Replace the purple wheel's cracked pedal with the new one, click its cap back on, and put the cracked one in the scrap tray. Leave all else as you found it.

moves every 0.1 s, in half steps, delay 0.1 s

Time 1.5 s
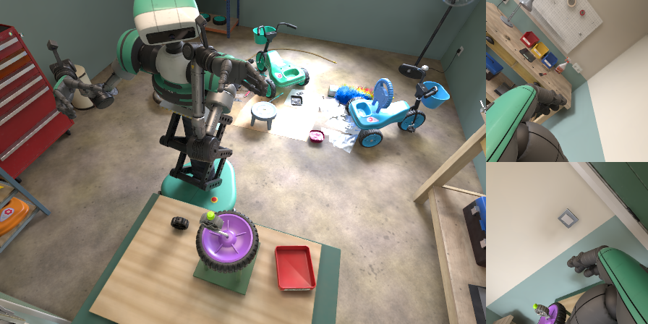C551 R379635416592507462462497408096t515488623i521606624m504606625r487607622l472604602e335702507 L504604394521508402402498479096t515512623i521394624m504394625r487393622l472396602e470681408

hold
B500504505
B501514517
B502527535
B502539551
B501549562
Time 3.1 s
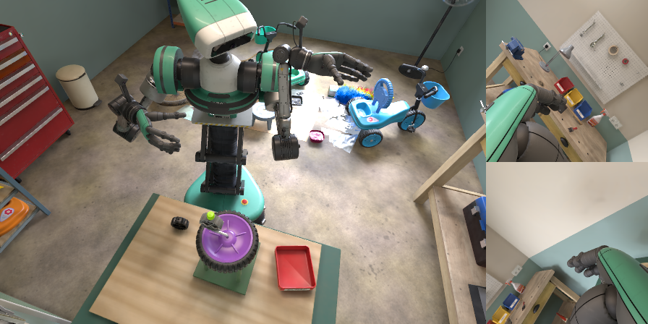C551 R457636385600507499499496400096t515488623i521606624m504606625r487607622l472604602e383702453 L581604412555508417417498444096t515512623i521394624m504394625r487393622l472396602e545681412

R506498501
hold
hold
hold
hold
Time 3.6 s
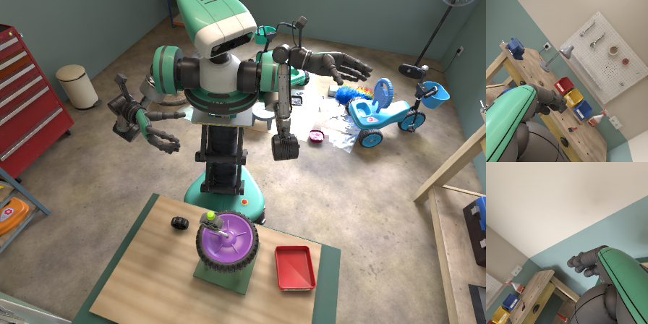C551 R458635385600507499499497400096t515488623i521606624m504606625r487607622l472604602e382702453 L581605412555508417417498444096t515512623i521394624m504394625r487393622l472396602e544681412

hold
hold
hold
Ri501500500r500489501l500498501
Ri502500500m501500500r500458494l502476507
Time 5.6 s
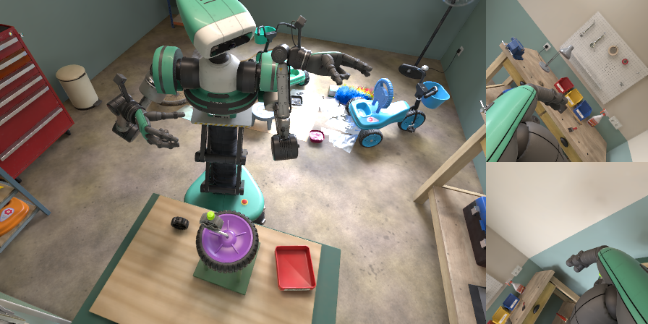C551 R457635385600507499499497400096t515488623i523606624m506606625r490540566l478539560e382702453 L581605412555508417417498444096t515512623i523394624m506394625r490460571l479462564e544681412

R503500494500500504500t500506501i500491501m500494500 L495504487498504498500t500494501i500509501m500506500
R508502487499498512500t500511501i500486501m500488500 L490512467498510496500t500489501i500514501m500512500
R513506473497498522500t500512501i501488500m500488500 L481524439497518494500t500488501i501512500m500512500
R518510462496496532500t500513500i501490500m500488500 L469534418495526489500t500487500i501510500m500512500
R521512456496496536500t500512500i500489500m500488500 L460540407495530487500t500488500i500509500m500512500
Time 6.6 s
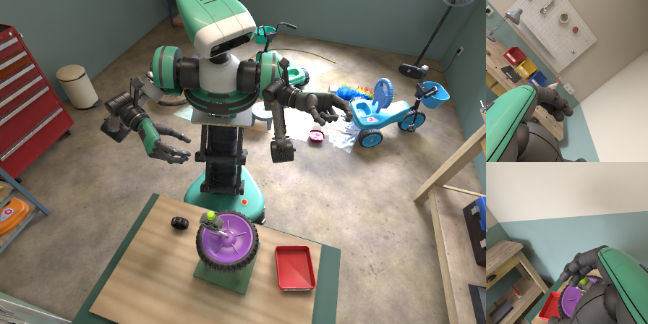C551 R465642370587550504508493401047t515515624i524576626m506578625r490540566l478539560e382685436 L564619379522496402403512478056t515488624i524418626m506416625r490460566l479461560e548705428

R523514456494496538500t500508499i500494499m500495499r500500499l501500499 L436552424498536484500t500503500i500499500
R525514457496496538500t500501500i500499500m500499500r499500500l501500500 L438554428496536485500r500500501l500500501
R525514459496498538500t500499500i500501500r499500500 L441556433497538488500
R525514459494498538500t500498500r500500501 L447556437497540488500t500502500
R527514457494496538500r501500500 L450556442497540490500
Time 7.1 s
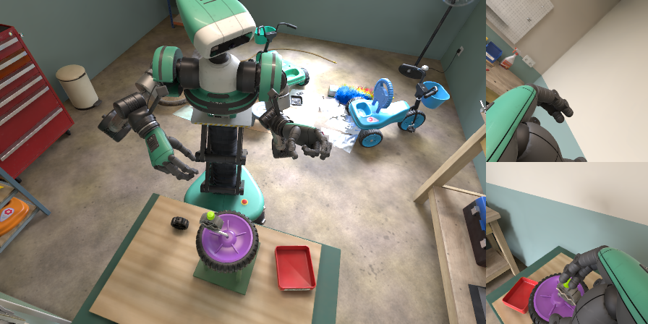C551 R471647359564576505515493401041t515518624i524575625m506575625r490540566l479539560e389672425 L546632360488493401403524510054t515488624i524418626m506418625r490460566l479461560e552715443

R529514457496496538500 L456556447497538492500e548504542
R529514457496496536500 L459554451499538492500e559494533
R527514457494496536500 L465550454499540492500
R527516457494496538500 L469546458499540492500
R527516457496496538500 L472540465499540494500e573468514
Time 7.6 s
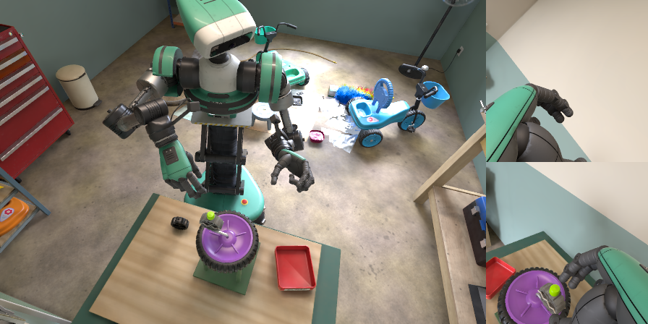C551 R477652348535593504522496402042t515518624i524575625m506575625r491540566l479539560e401659417 L533647346454494411415531542055t515489624i524418626m506418625r490460566l479461560e563716453

R527520461496496538500 L475536469501540492500e614430505
R526524463494496536500 L481532472503538490500e631400497
R524524471494496532500 L485530474503538490500e612392493
R517518478495496524500 L485526476503538490500e582402491
R505510489496498514500 L484524480504538486500e560412487
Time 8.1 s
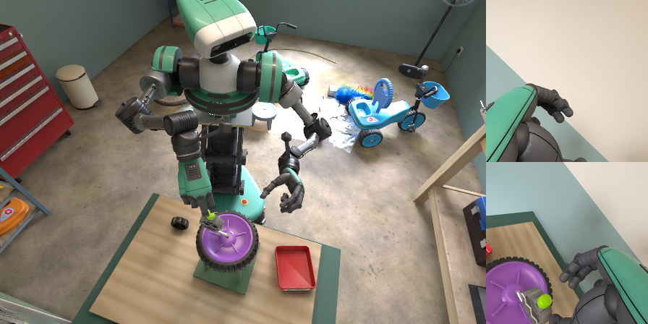C551 R482658338504600501527500404042t515518624i524575625m506575625r491540566l479539560e416648413 L526657339426499433436535569055t515489624i524418626m506418625r490460566l479461560e587699454

R500506496 L486522482506538485500e544420483
L486520484506536483500
R500498500500500500500 L488516484506534483500
L488518484508534481500
L490516483510534479500
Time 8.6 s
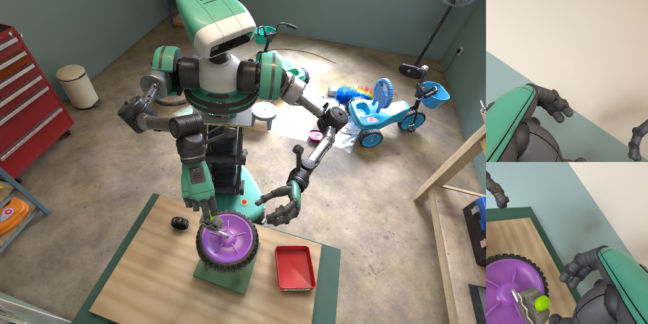C551 R482659337500600500527500404042t515518624i524575625m506575625r491540566l479539560e419647413 L521665336409512460467536587055t515489624i524418626m506418625r490460566l479461560e597680449

L490514483511532477500e498442464
L488514483511530475500e488462462
L482516482515528476500e479474455
L480512480517526476500e473474451
L472508479519526476500e466472446
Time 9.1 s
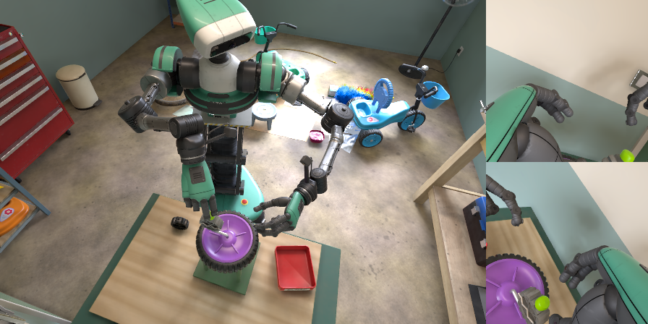C551 R482659337500600500527500404042t515518624i524575625m506575625r491540566l479539560e419647413 L517670333406533490499528596055t515489624i524418626m506418625r490460566l479461560e596668439

L464504480519524476500
L454500483521524476500
L443496487523524478500
L442494493520520482500
L452496496516516488500
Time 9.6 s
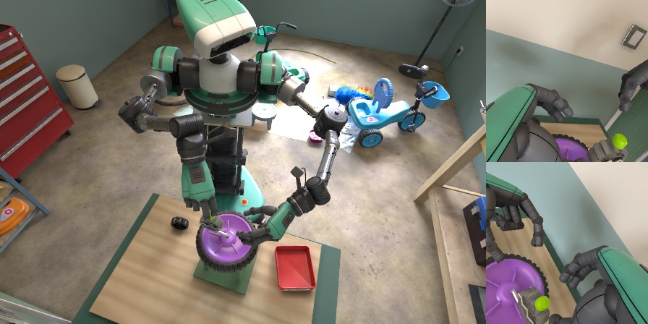C551 R482659337500600500527500404042t515518624i524575625m506575625r491540566l479539560e419647413 L506672329416551518525507597055t515489624i524418626m506418625r490460566l479461560e584661424

L472496499511510493500
L488498501
hold
hold
R500502500i500499500m500499500 L498502502t500499500m500501500
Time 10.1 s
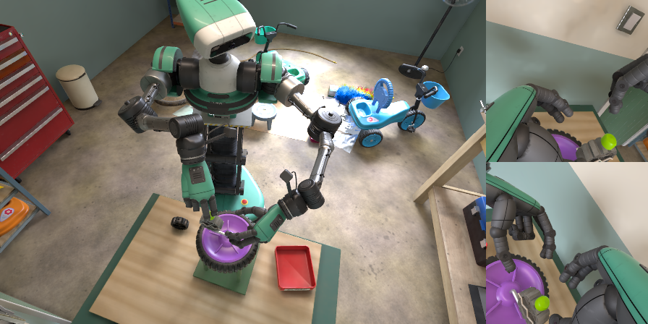C551 R482659337500600500527500404042t515518624i524575625m506575625r491540566l479539560e419647413 L501671329419553526531500595055t515489624i524418626m506418625r490460566l479461560e577658418

R502516500t500504500i500495500m500495500 L487514509t500494500i500505500m500505500
R504532500 L476528517
R504542500t500504500i500496500m500496500 L465538524t500495500i500505500m500505500
R504540500t500500501i500499500m500499500 L457544525t500496500i500504500m500504500
R502536500t500507499i499496499m500496499r499500499l500500499 L455540521t500496500m500502500
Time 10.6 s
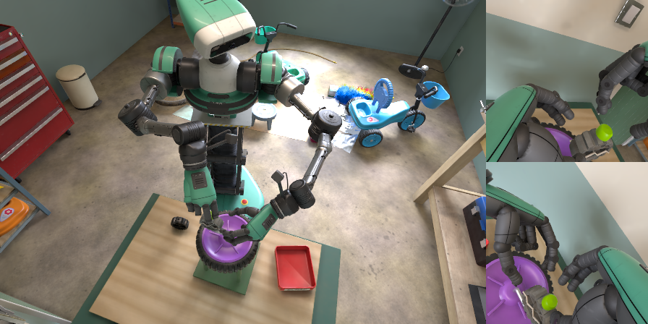C551 R483666337500600500527500404033t515522624i524570625m506570625r491540566l479539560e418650413 L495677333419553526531500595044t515483624i524424626m506424625r490460566l479461560e578660419

R500528500t500501500i500499500m500499500r499500500 L460532518t501487498i499507499m500506499r500500498l500500498e496504498
R498526500t500506499i500497500m500497499 L462524514t500499500i500502500m500501500r499500500l501500500
R500524500t500499500i500501500m500501500 L468520512i500499500
Ri500501500 L479514508r500500501l500500501
R500504500
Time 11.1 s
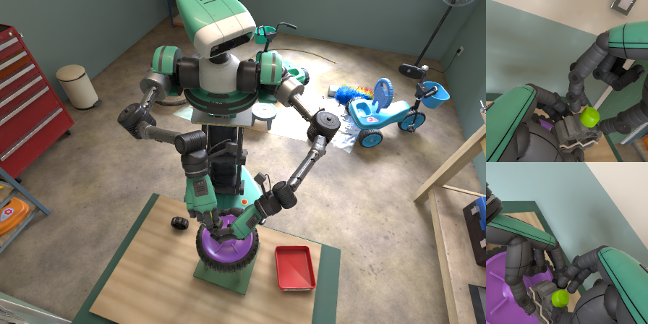C551 R483673337500600500527500404027t515526624i523568625m506568625r490540566l479539559e416654413 L486685337419553526531500595036t515479624i523427625m506427625r490460566l479461560e577662419

hold
Rt500501500i500498500m500498500 Lt500497500i500503500m500503500
Rt500504500i500496500m500496500 Lt500494500i500505500m500505500
Ri500496500 Li500505500m500505500
Ri500496500m500496500 Lt500495500i500505500m500505500
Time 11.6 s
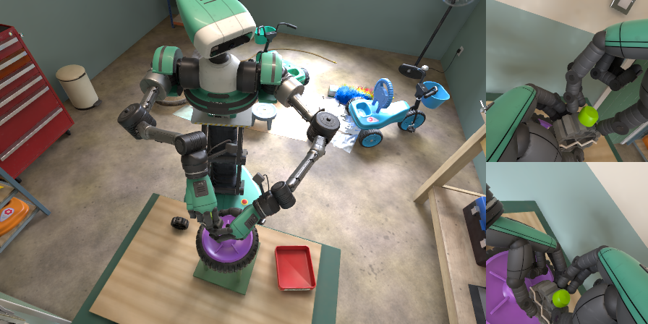C551 R483673337500600500527500404024t515527624i524566625m506566625r490540566l479539559e416655413 L485685337419553526531500595031t515476624i523430625m506430625r490460566l478461560e577663419

Rt500503500i500496500m500496500 Lt500496500i500505500m500505500
Ri500495500m500496500 Lt500496500i500505500m500505500
Rt500503500i500495500m500496500 Lt500496500i500506500m500505500
Rt500498500i500501500m500496500 Lt500499500i500502500m500501500
Rt500504499i499497499m500499499 Lt501488496i499506497m500506497r500500498l501500499
Rt501516495i499491497m500494497r500500498l500500498 Lt502477492i498511496m500511495r500500497l501500497
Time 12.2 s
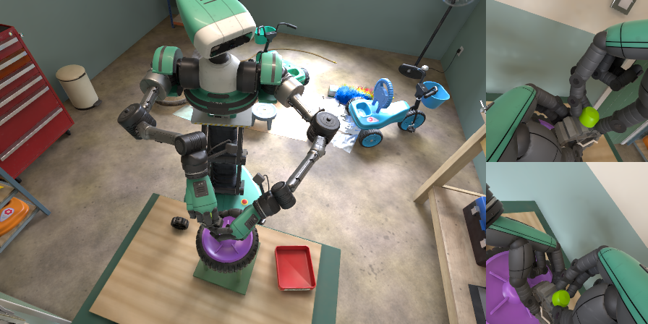C551 R483673337500600500527500404018t515528624i524562626m506560625r490540566l479539559e416655413 L486685337419553526531500595021t516472625i524435626m506435626r490460566l478461560e577663419

Rt502522493i498488496m500492496r500500497 Lt503470487i498515494m499514493r500500497
Rl501500497 Lt503472488i498515495r500500497l501500497
Rm500491496r500500497 Lt503472489i498516495m499515494r500500497
Ri498488496r500500497l501501498 Lr500500497l500500498
Rl501501498 Lr500500497l500500498
R502498502r500500497l500500498
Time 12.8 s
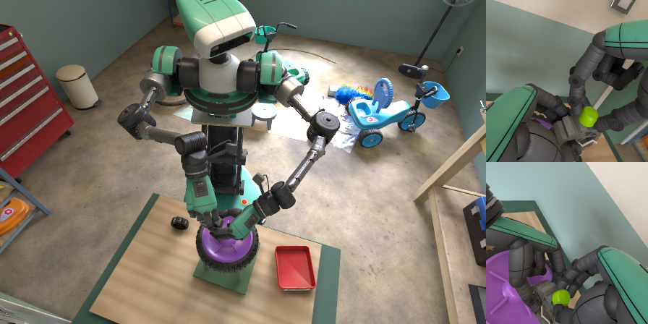C551 R483673337500600500527500404014t515531624i524561625m507559624r490540561l479540555e416655413 L485685337419553526531500595018t515469624i523436625m506436625r490460560l479461555e577663419

Rt502520493l500500498 Lm500515493r500499497l500499498
Rr500501497l500500498
hold
Rr500501498l500501498 L502498502r499499499l500499499
Rt502521493m499491496r500501499
Rt502520493r500501499l500501499
Rr500501499 Lr500499499l500499499
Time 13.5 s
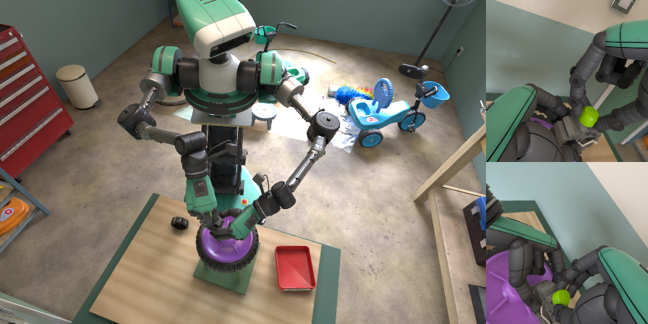C551 R483673337500600500527500404014t515531624i524560625m506559624r490542557l478541551e416655413 L485685337419553526531500595018t515469624i523436625m507436625r490458557l478459552e577663419

Rr500501499
hold
R500496502 L502500504
R500492502 L502504502
R500486502 L502508502
R502480502t502521493r499501500e508496499
R502472502t503524491i498486495m499489495 L500508504
R502466502t503527489i497484494m499488494
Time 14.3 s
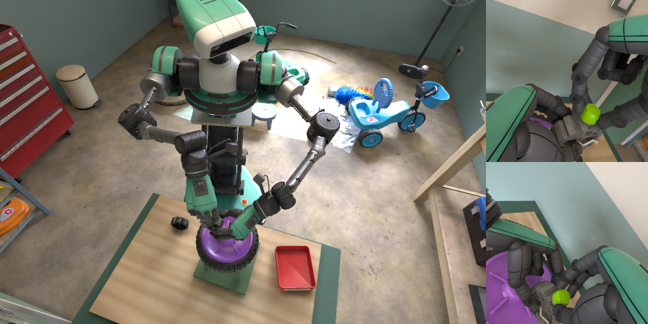C551 R483671337500600500527500404014t515532624i524561626m506560625r490543556l478541551e417655413 L486685337419552526531501595018t516469624i523436625m507436625r490458556l478458551e577663419

R498472500t502519493i498488496m500491496r500501499l500501500 L500506502
R498466500 L500500502
R500470500 L500496502
R500482500m500492496
hold
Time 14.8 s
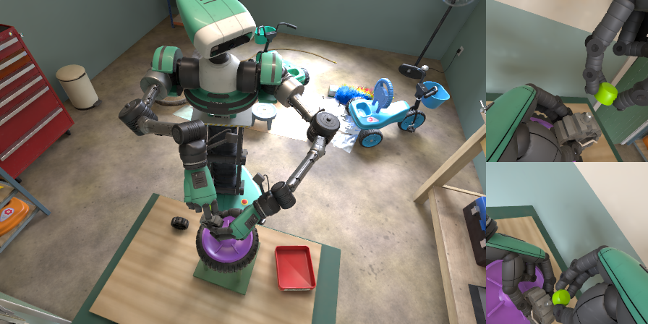C551 R483663337500600500527500404013t515532624i524560625m506559625r490544556l478542551e419650413 L486685337419553526531500595018t516469624i523436625m507436625r490458556l478458551e577663419

hold
hold
R492492503494506497500t503516495i498490497m499493497 Lt502476491i499513495m499513494r500499500
R482484502491512495500t503514496i498491497m499494498 Lt502480493i499512496m499511495
R464478502485518492500t503512497i498492497m500495498 Lt502482494i499511497m499510496
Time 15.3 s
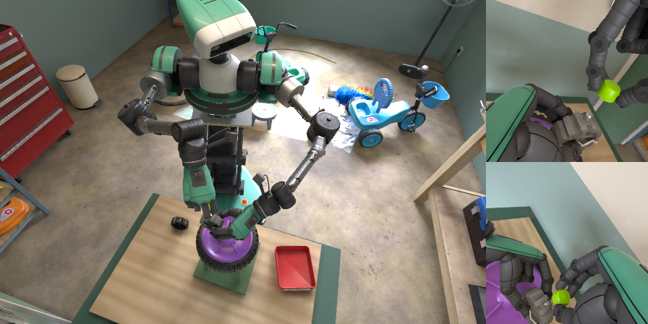C551 R482662337501600498525498403014t515532624i525560626m506560625r490544556l478542551e418650413 L486685337419553526531500595018t516469624i524436625m506436625r490457556l478458551e577663419

R452476500481522492500t502511497 L500494502t502484495i498510497
R443476502477524491500t502511497i498493498m500496498 L500476504t501485495m500509496
R443478502477524489500i499494498m500497499e446524514 L500454504i499509497
R441480501477524489500t502510497 L502434504t501486496
R443480502477524489500t501511497 L502424502t501487497m499509497
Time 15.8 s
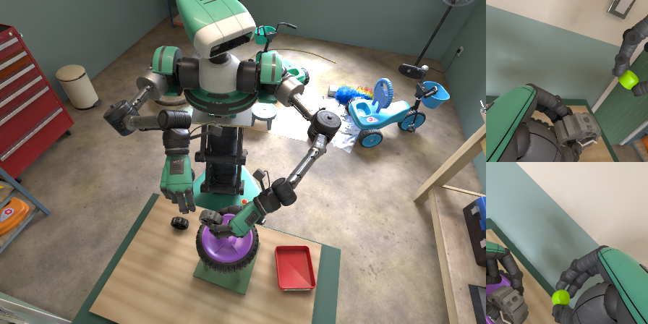C551 R469657336507597479504478402015t516531624i524561626m506560625r490544556l478542551e405653416 L485679337419553526531500595019t515469624i524435625m507435625r490457556l478458551e577661419

R443478502477526489500t501510497 L502420502
R445478502477526489500 L510424503500500498500i498508498e502460500
R445478502477524489500 L542450499498494496500
R446480500477524489500 L580484491499488492500t503486496m500508497
R446480498479524490500 L600516485499484490500m500507497
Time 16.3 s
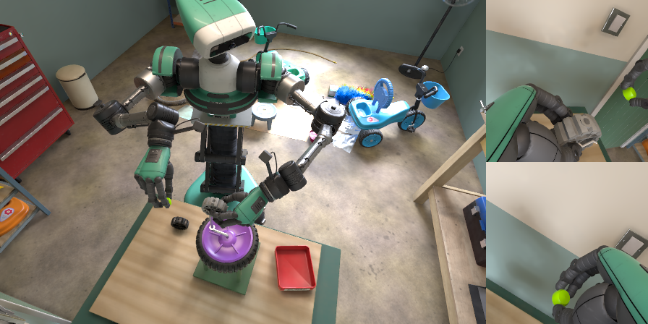C551 R454651335510590456479459411015t515531624i524561625m506560625r490544556l478542551e393657421 L491664336420555523528500596019t515471624i523436625m506437625r490457556l478458551e579652419

R448482498479524492500 L605530484501484490500
R458486499483520492500 L602540486501484488500e535502530
R472490501489514495500 L598542485499484488500e533500532
R486494500494508497500e491494505 L596546487499486490500e529504529
L596552487499486490500
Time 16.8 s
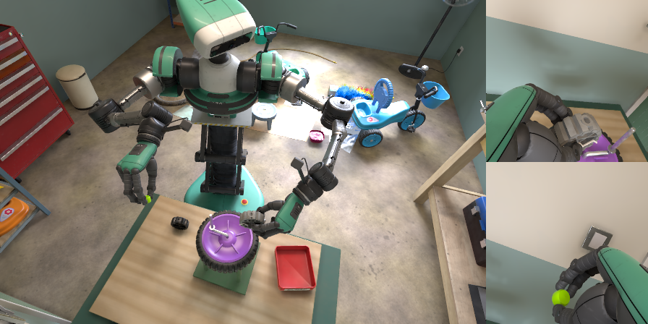C551 R444647334507581442462448423015t515531624i524561625m506560625r490544556l478542551e386660424 L518673332423562512513498599019t516471625i523436625m506437625r490457556l478458551e589653428

R500500500 L592558486499484488500
L586566486499484488500
L576576489499484490500
L566584489499484490500
Rt502511497i498493498m499496498 L557590491499484488500
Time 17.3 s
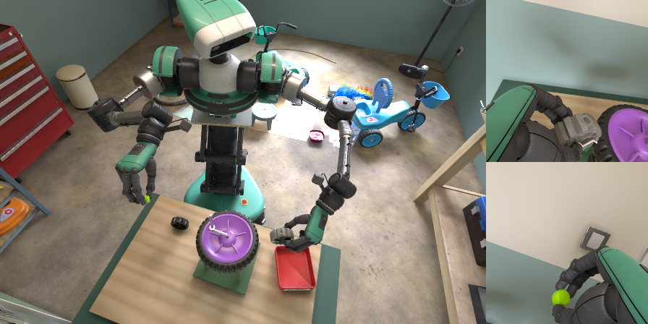C551 R443647334507581442461448424015t515531624i524561625m506560625r490544556l478542551e386659425 L540690328428569501499498600019t516471625i523436625m506437625r490457556l478458551e594657434

L551594492499484488500e503516506
L545598493499484490500e502516504
L539600492499484490500
L531606495501484488500
L525598495499484490500
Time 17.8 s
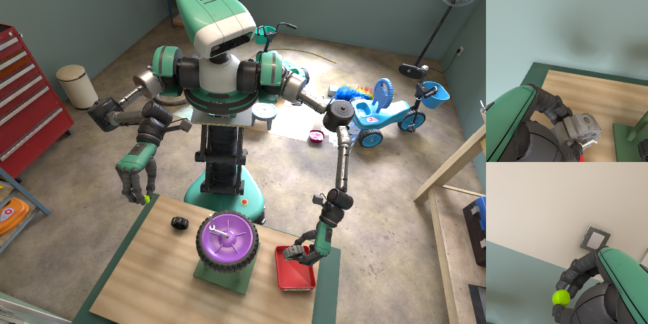C551 R443647334506581442461448424014t516531624i524561626m505559625r490544556l478542551e386659425 L553716326436576492486499599019t516471625i523436625m506437625r490457556l478458551e594662435

L517582496499488492500
L512558497499490494500
L506530499
L502510500500498498500
hold
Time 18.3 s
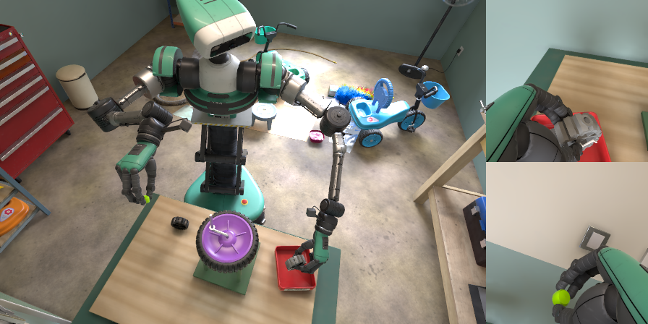C551 R443647334506581442461448424014t516531624i524561626m505559625r490544556l478542551e386659425 L556732325441579486477500597019t516471625i523436625m506437625r490457556l478458551e592668434

hold
L500522502
L500542500
L500550500t500486496m499506498
L498540500
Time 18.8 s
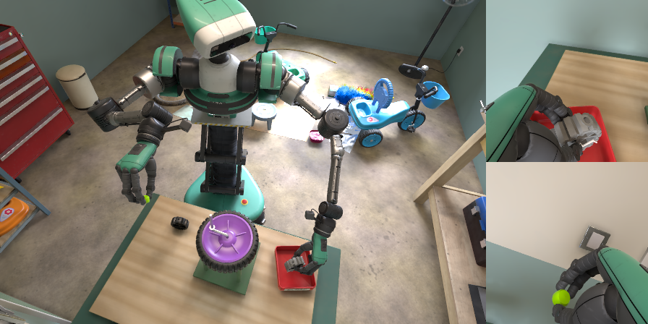C551 R443647334506581442461448424014t516531624i524561626m505559625r490544556l478542551e386659425 L556738325441580486477500597019t516471625i523436625m506437625r490457556l478458551e591670434

L500534500
L500526502t501489497i500505499m500505498
L500516502t500496499i500502499m500502499
Lt500501500i500499500m500499500
L500502500t500502500m500499500
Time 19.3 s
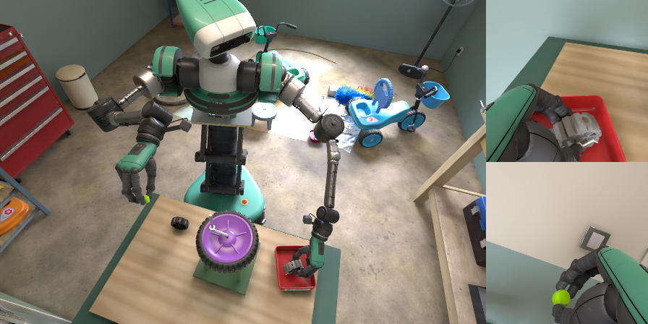C551 R443647334506581442461448424014t516531624i524561626m505559625r490544556l478542551e386659425 L556745325441580486477500597020t516471624i524435625m506436625r490457556l478458551e589675433

Lt500502500i500498500m500498500
Rt500511497 Lt500502500i500498500m500498500
Lt500505500i500495500m500495500r500501501l500501501
Lt500506500i500494500m500494500r500500503l500500503
Lt500504500r500501504l500501504
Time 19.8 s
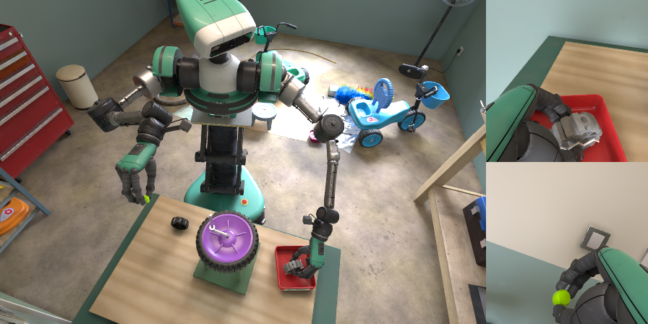C551 R443647334506581442461448424014t515531624i524561626m505560625r490544556l478542551e386659425 L556745325441580486477500597030t515476625i523431625m506431625r490458557l478458552e588675433

Lr500503505l501502506
Rt502508498i499494498m501497499 Lr500503504l501502505
Lr500502504
Lr500500502l501500503
Lr500500502l501501503
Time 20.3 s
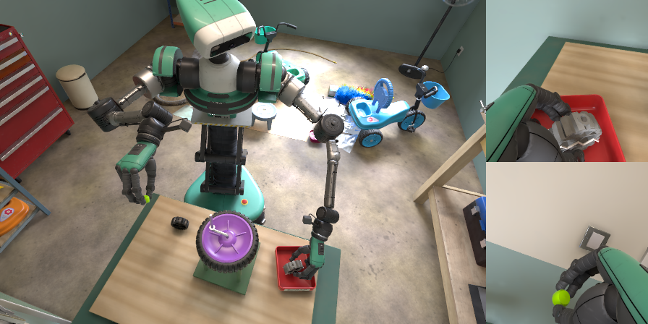C551 R443647334506581442461448424015t515530624i524561626m507560625r490544556l478542551e386659425 L556745325441580486477500597036t515479625i523428625m506428626r490461564l479461559e588675433

Ll501501503
Lr500499501l500500502
Lr500499501
Ll500500501
L498500498
Ll500500499
L498500500l500500499
hold
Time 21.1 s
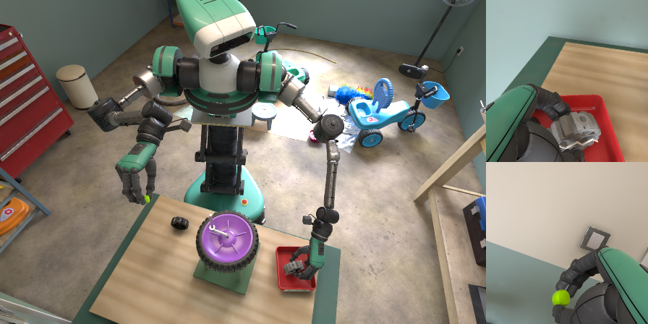C551 R443647334506581442461448424015t515530624i524561626m507560625r490544556l478542551e386659425 L556745325441580486477500597036t515479625i523428625m506428626r490460566l479461561e588675432

Ll500500499
L502488502t500505500i500495500m501495500e504486498
L506466503t500511500i500489500m501489500l500499499
L507438509m500490500
L503422525500502500500
L485428547500504500500
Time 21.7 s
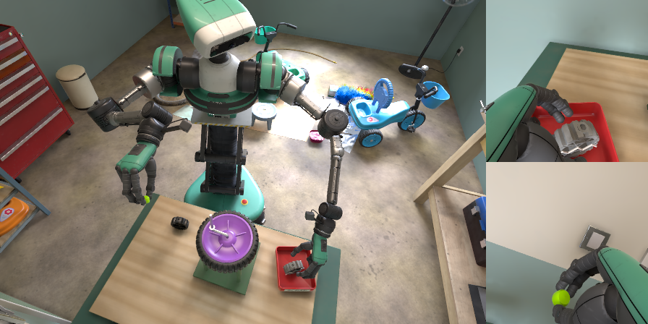C551 R443647334506581442461448424015t515530624i524561626m507560625r490544556l478542551e386658425 L557737326441580486477500597056t515488625i524417625m506418626r490460566l479461560e591670434

L460456572500508500500
L440486588500510500500
L433500591502510500500
L429508588502508502500
L428512586500508502500
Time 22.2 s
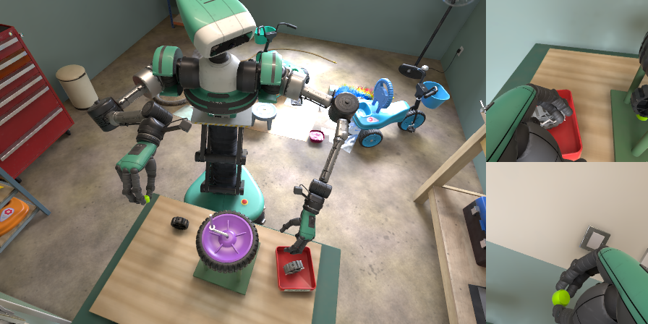C551 R443647334507581442461448424015t515530624i524561626m507560625r490544556l478542551e386658425 L545729346441580490484500599058t515490625i524417625m506417626r490460566l479461560e601661445

L424514584500510500500
L422512582502510500500
L420512579502510500500
L417512575500508502500
L412510568500508502500
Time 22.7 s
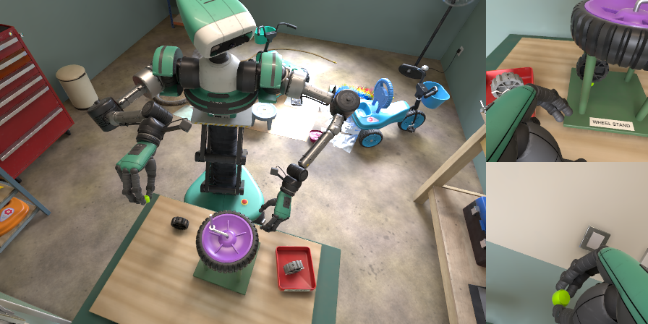C551 R443647334506581442461448424015t515530624i524561626m507560625r490544556l478542551e386658425 L525732367440580495491500600058t515490625i524417625m506417626r490460566l479461560e604662453

L408508564500508500500e488520481
L403506555500510500500
L398502545500510500500
L394498532502508502500
Rt503509498 L389492519500508500500
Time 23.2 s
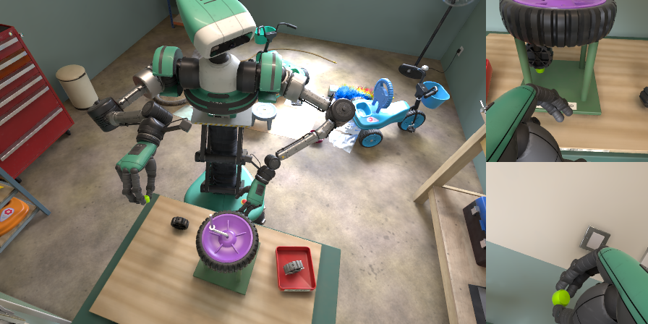C551 R443647334506581442461448424015t515530624i524561626m507560625r490544556l478542551e386659425 L500734382439579499499500600058t515490625i524417625m506417626r490460566l479461560e601668448

L389488503500510500500e442530427
L391484487500510500500e433522422
L395482470500508500500e424516423
L398480456500508500500e420510428
L404482445500508502500e417502434
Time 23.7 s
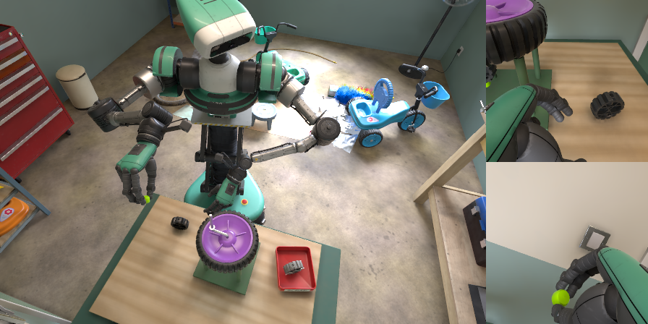C551 R443647334506581442461448424015t517530624i524561626m507560625r490544556l478542551e386659425 L472730380439579504507500600058t515490625i524417625m506417626r490460566l479461560e585676429

L413488436500508502500
Rt500509498 L427496437500506500500
L448504448498504500500
L470508466498504502500
L490506485
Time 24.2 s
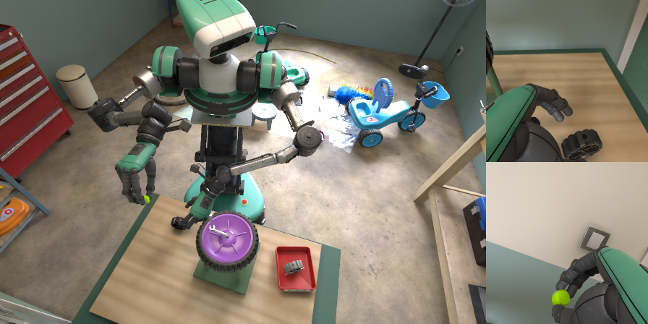C551 R443647334506581442461448424015t516530624i524561626m507560625r490544556l478542551e386659425 L452729365439579508513500599058t515490625i524417625m506417626r490460566l479461560e565676415

hold
L502498500500498500500
L502500500
hold
hold
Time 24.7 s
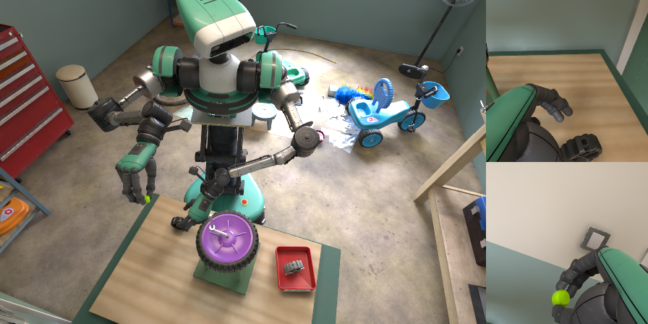C551 R443647334506581442461448424015t516530624i524561625m507560625r490544556l478542551e386659425 L452730364439579508513500599058t515490625i524417625m506417626r490460566l479461560e563676415

L492518503t500496500i500503500m500503500
L483540504t500493500i500508500m500509500
L479552506i500510500m500510500e474526501
L481550504t500496500i500505500m500506500
L486544502t500496500i500504500m500503500
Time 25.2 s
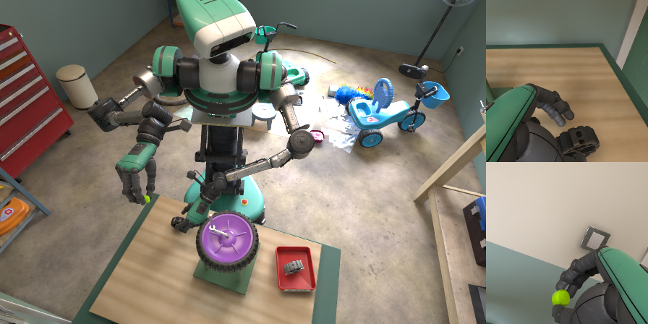C551 R443647334506581442461448424015t516530624i524561625m507560625r490544556l478542551e386659425 L449738365439579508514500599043t515483625i524425625m506426626r490460566l479461560e560680415

L492540503t500496500
L496522502t500499500i500501500m500502500
Lt500494499i500504499m500504499r500500499l500500499
Lt500499500i500501500m501500500r499500500l500501500
Lt500498500i500502500m500503500r499500500
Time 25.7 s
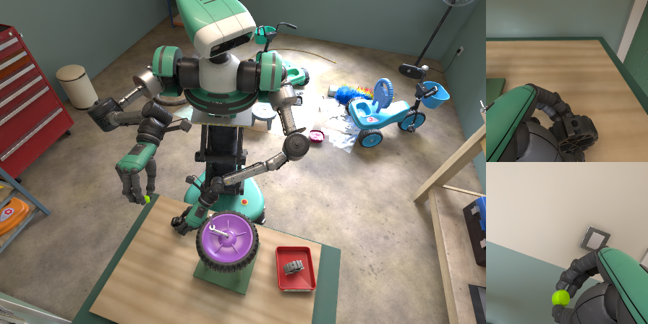C551 R443647334506581442461448424015t516530624i524561625m507560625r490544556l478542551e386659425 L447744365439579508514500599033t515478624i524429625m506430625r490460566l479461559e556685416

Lt500496500i500503500m500505500r500500501
Li500504500
Lt500495500i500504500m500505500
Lt499496500i500504500m500505500
Lt499496500i500504500m500505500
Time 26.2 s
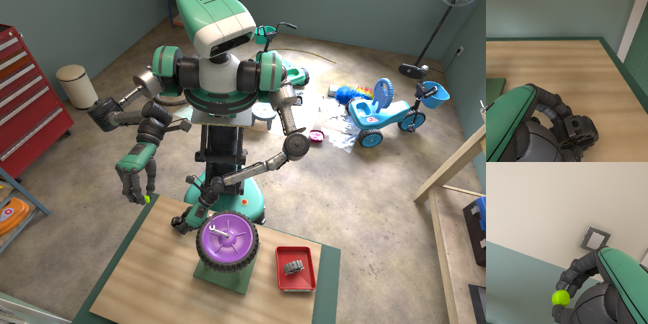C551 R443647334506581442461448424015t516530624i524561625m507560625r490544556l478542551e386659425 L447744365439579508513500599023t516473624i524434625m506435625r490460567l478461560e556685416

Lt500501500i500504500m500500499
Lt500499500i500499500m500502499r500500499
Lt501492498i500502499m500505498l500499499
Lt501485496i499505498m500508497r500500497l501500497
Lt501482495i499508498m500509497r500500497l501499497
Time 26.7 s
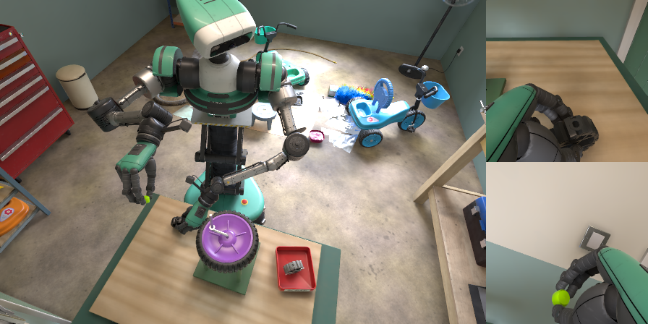C551 R443647334506581442461448424015t516530624i524561625m507560625r490544556l478542551e386659425 L447744365439579508513500599020t515472624i524436625m506437625r490460566l478461559e556685416

Lr500500497
Lm499509497r500500497l501500497
Lr500500497l500500498
Lr500500497l500500498
L500498500r500500497l500500498
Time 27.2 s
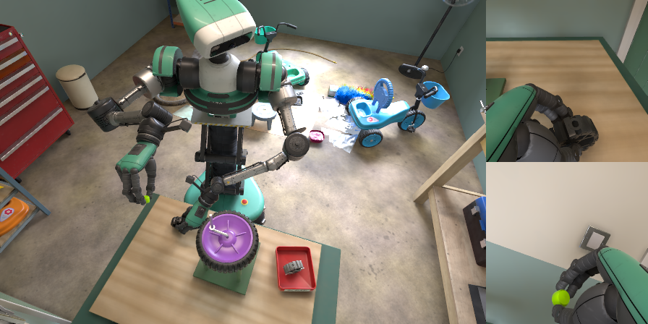C551 R443647334506581442461448424015t516530624i524561625m507560625r490544556l478542551e386659425 L447744365439579508513500599019t515471624i524436625m506437625r490460561l479461555e556685416

L500486502
L500472502r500499498l500499498
L500460500
L500456500
L500460502r500499499l500499499e507472491
